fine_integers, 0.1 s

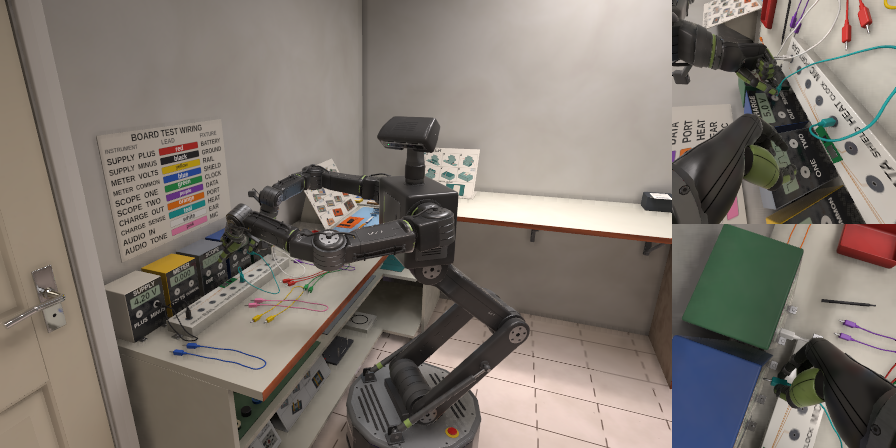R 561 -211 83, 65 23 -73, -50 -59 -63, 0, tips 13 36 125, 16 57 126, 6 45 63, -10 44 56, -22 42 51. L 653 -60 125, 62 -18 -76, 40 91 12, 12, tips 15 -28 124, 15 -66 125, 6 -44 74, -10 -40 66, -22 -39 59. Base. Camera 547 1270 665, -19 -93 -32, -98 21 -2
56075,-21056,8286,-23133,10205,-7287,33,1333,3594,12470,1588,5714,12621,601,4539,6275,-1017,4351,5588,-2189,4179,5113,65322,-5974,12544,5562,23736,-408,1215,1490,-2791,12447,1539,-6641,12543,634,-4370,7407,-996,-4049,6577,-2179,-3910,5929,0,0,0

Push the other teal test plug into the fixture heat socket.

56145,-21095,8285,-23128,10208,-7298,0,1781,5799,11672,1944,3571,11729,597,4541,6266,-1027,4369,5543,-2150,4181,5128,65338,-5998,12521,5567,23744,-406,1220,1529,-2763,12452,1529,-6598,12534,637,-4396,7343,-1006,-4068,6516,-2158,-3910,5941,3,-2,-2
